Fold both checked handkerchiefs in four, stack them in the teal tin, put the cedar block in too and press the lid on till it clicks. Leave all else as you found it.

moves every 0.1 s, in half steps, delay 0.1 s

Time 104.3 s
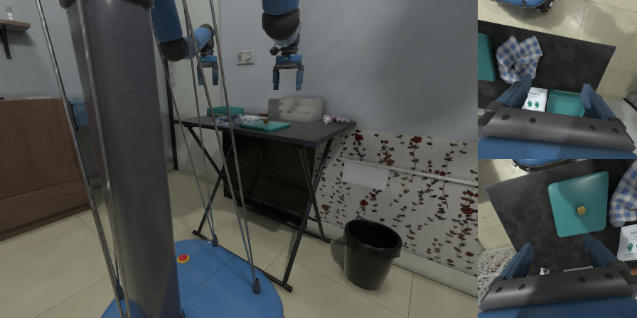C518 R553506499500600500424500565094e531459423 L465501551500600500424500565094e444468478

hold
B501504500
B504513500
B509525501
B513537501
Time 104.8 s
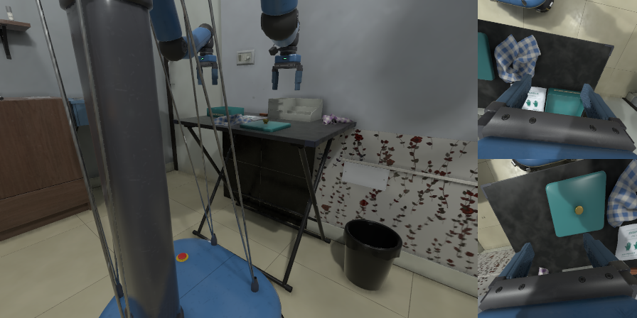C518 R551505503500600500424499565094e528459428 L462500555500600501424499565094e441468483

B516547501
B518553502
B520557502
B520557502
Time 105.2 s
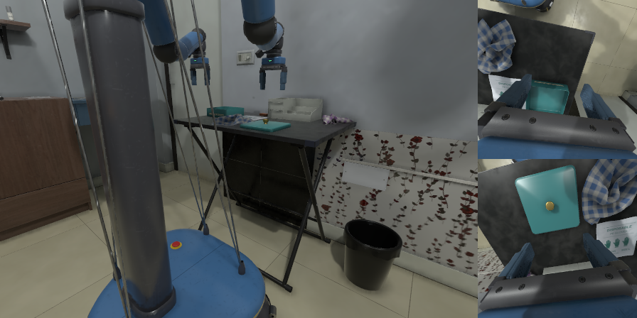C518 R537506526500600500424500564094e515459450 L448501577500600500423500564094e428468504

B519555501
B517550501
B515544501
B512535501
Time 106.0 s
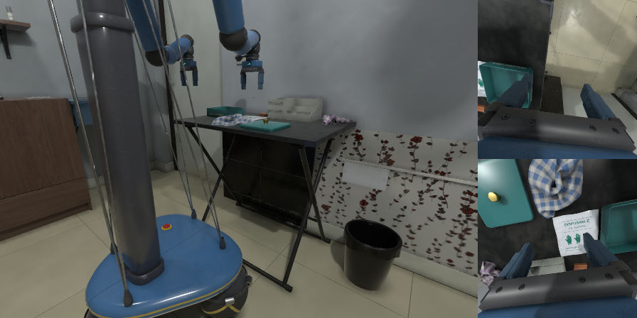C518 R520506553500600499423501564094e499459477 L431501604500600500423500564094e412468530

hold
hold
hold
hold
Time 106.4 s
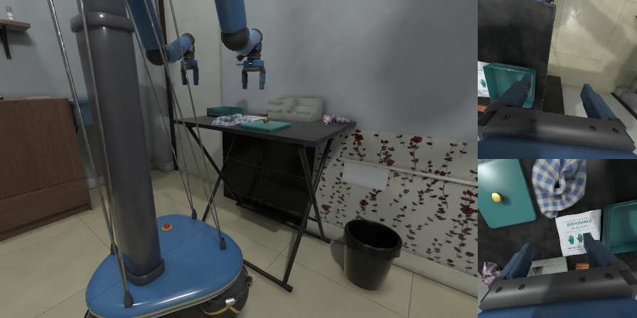C518 R521506552500600500423500564094e499459476 L432501603500600500423500564094e412468530

L500500500
hold
hold
R498502493502496499500 L505502489505504497500
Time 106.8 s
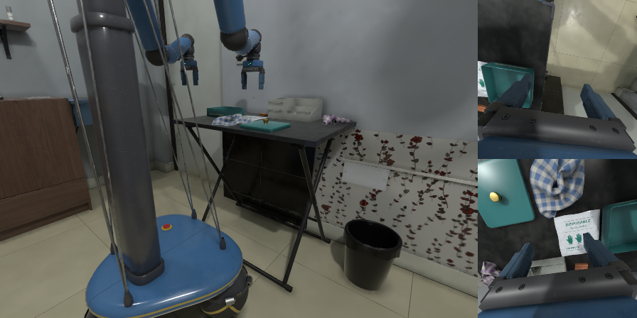C518 R521506552500600500423500564094e499459477 L432501603500600500423500564094e412468530

R491508489503492497493 L512510479510510495493
R483514479508484494500 L522520459508520494500
R480520469513478491487 L534524441505528491487
R478524462513474491500 L541526429507532490500
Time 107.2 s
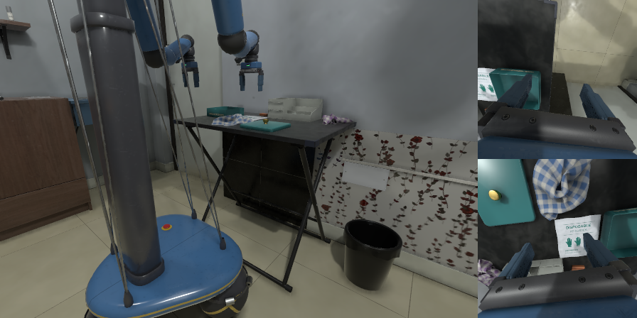C518 R519508549503600505418500557094e497462472 L436504597504600505431499572084e411470523

R474524461515472492487 L545528423510534488494
R474526461517472492500 L544532425508534486500
R473526463516474494495 L544532425509536484494
R471526465514474494500 L542532425507536483500
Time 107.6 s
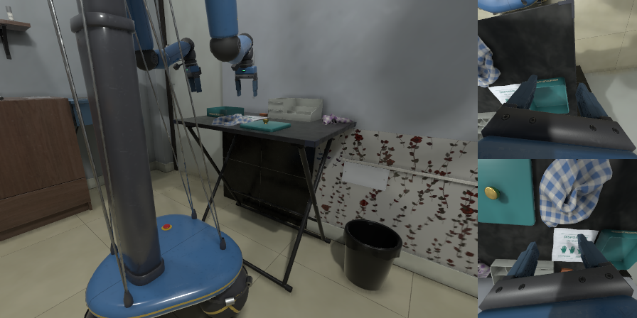C518 R512515539507598519407500536070e491471452 L447512578518598510455499589069e405475502

R471526463516472494494 L543530423505534483494
R471524463518472497500 L545530423505534483500
R471524463518472497494 L545530422505534483494
R471526463517472499500 L544528421503534484500
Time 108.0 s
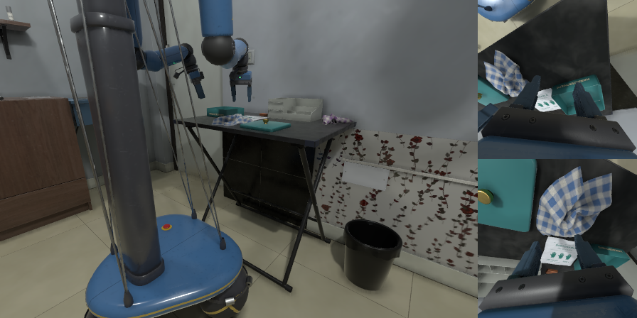C518 R506520532505595531402500518058e488474439 L456518563530595507477500597057e400475492

R471526463517472499494 L544530421501534484494
R471524463517474499500 L543530423501534482500
R469524462516474501494 L543530423499534481495
R471522465516474503500 L541528424499534483500
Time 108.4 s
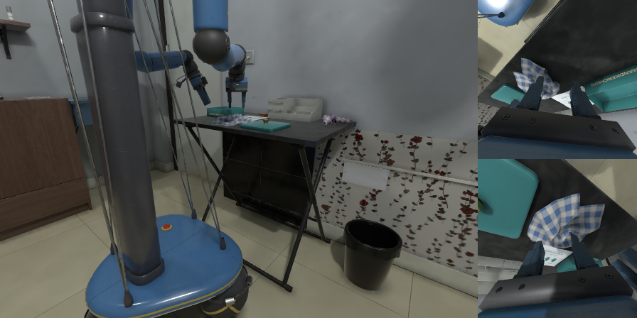C518 R500525524499590544400500496046e484475422 L466524546543590499503499600046e393473483

R472520467514476502500 L537526429498532485500
R480516476510482501500 L528518448497522489500
R488510484508490502500 L517510470498514493500
R494506492504496501500 L508506486
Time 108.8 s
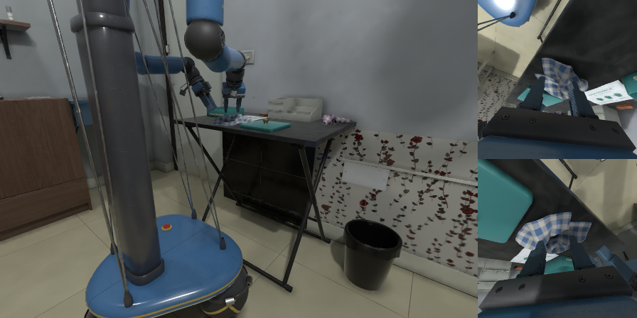C518 R495529518490585551402500481046e481473411 L473529532551585489523499597046e388473481

L503502497498502499497
L499500502498500499497
hold
hold
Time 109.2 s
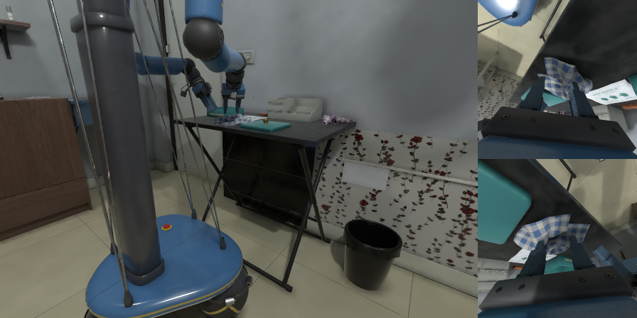C518 R494530517489585552402500480046e481473409 L473530531551585487525500597046e388473481

L500498500500500500497
hold
L500500500
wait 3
R498512506500498500497 L507512496500498500497
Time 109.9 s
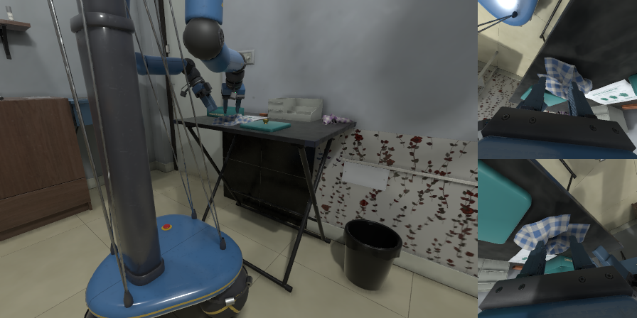C518 R494530517489585552402500480046e481473409 L473530531551585487525500597043e388473481

R497528512502498501500 L513528489501496498491
R497542516502498501500 L515542490501496498500
R498550514502498501500 L515550490499496498500
R498544508 L510544495
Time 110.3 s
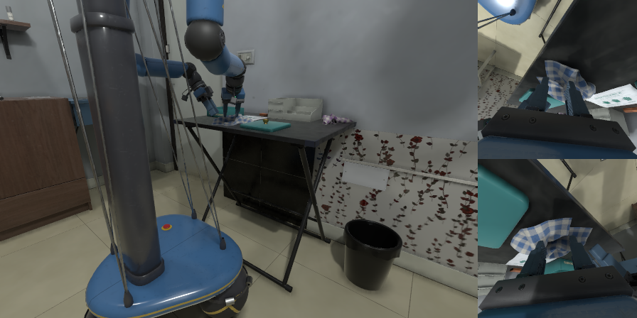C518 R494536519488584552402500478043e481474412 L476536530552584488523500597034e388473482

R499532504 L502534499
R500522500 L500522500
R499514498 L498514499
hold
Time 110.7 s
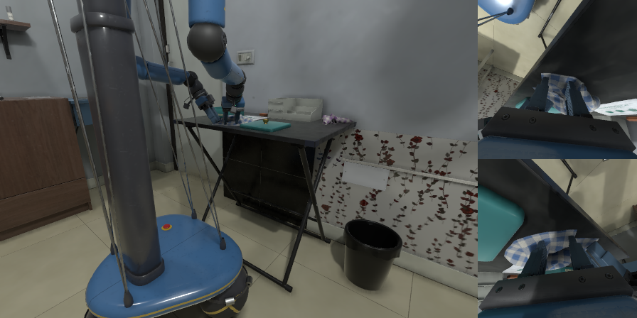C518 R493543520488584553402500478043e482474414 L477544529553584488522500598034e389473484

hold
R500504500
R500504500500500500492 L500506500499500502494
R500504500 L501506498
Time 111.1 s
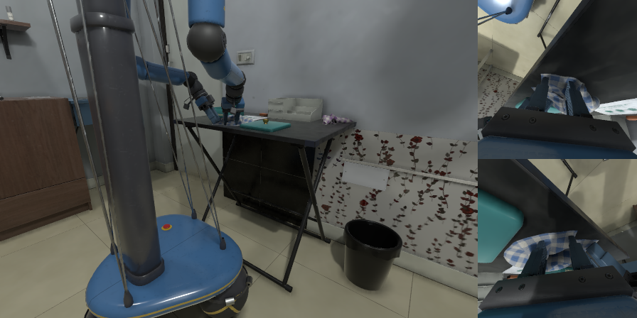C518 R493544520488584553402500478043e482474414 L477544529554584488522500598034e389473484

hold
hold
hold
hold
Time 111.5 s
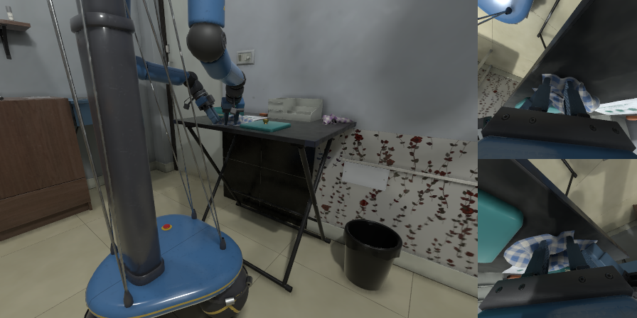C518 R493544520488584554402500478035e482474414 L477544529554584489522499598028e389473484

R499504502498500499490 L500506500499500502490
hold
R500504500500500500497 L501506498
hold
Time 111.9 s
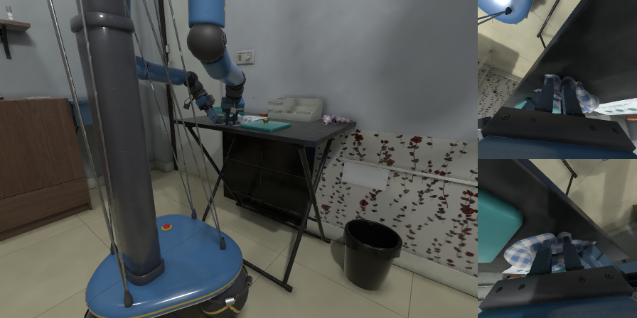C518 R493544521488584553402500478022e482474414 L477544529553584489522499598018e389473484

R502504501500500500490 L501506498498500499491
R501504502
L501506498499500502500
hold
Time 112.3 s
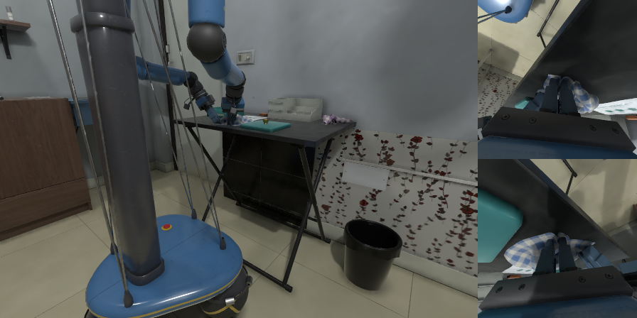C518 R493544521488583554402500478012e482474414 L478544529554583489522499598009e389473484

R500504500498500499494 L499506498499502502495
R499504502498500499494 L501506498
R499504502500500500495
hold
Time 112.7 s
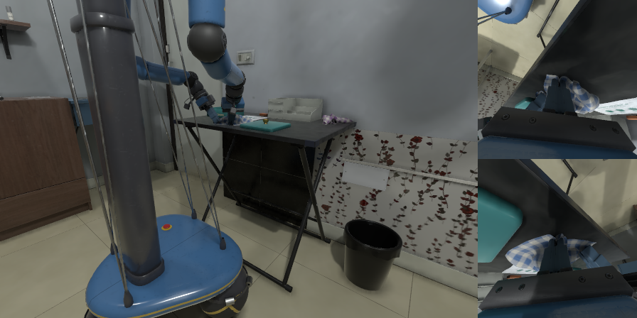C518 R493544521488584553402500478003e482474415 L478544529553584489522499598002e389473484

hold
hold
hold
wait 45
R502490501498498499500 L499492502
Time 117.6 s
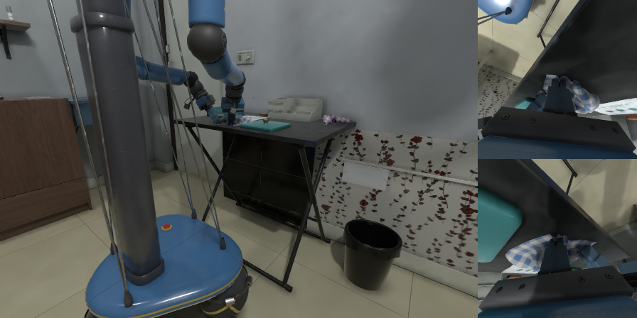C518 R493544521488583554402500478002e482474415 L478544529553584489522499598002e389473484

R506474502500496500500 L502474507500502500500
R510450507500494500500 L504448516502506501500
R514430510498492499500 L502430521501508502500
R516420511496488499500 L501422527501508502500
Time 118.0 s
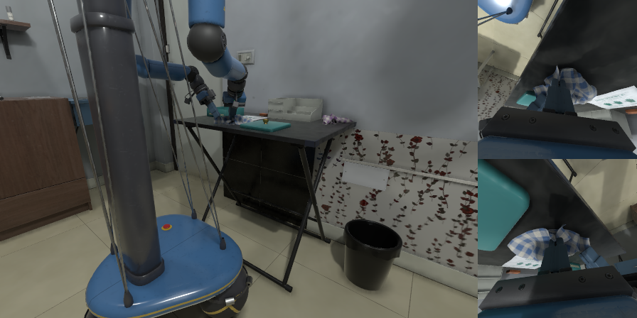C518 R495534522486584552404500474002e482474415 L478533532552584487526499597002e390473484

R519418514496486499500 L501418532499508504500
R522424517496484499500 L502424536499510504500
R526430520496482499500 L502430542501514504500
R529436523496480499500 L505436549501516504500
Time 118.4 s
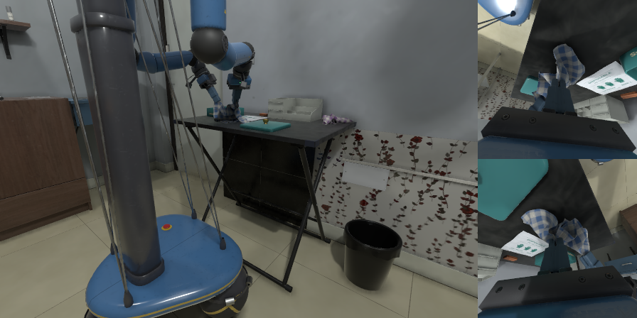C518 R500516526481585548407500462002e484475423 L478516540549586483534499594002e397475490

R534440526494476498500 L504440557503518505500
R539444530494472498500 L504444566503520505500
R543446531493470496500 L505446570502520507500
R543448531493468494500 L506448573505522506500
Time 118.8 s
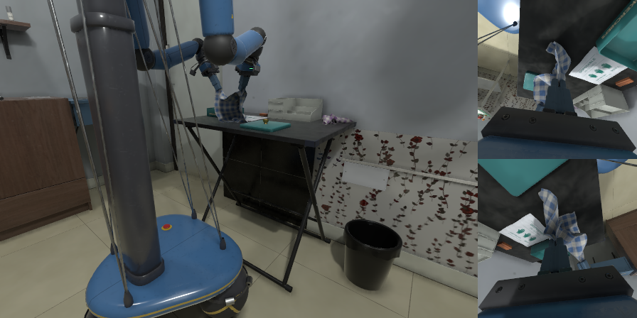C518 R507505531474587541416500446002e489475435 L479505552543588479545499589002e406475500

R545450532495468496500 L504450574507522504500
R543452531495470496500 L503450570513522498500
R538454528495474494500 L503454563519518491500
R526464518497482495500 L502466544517512490500
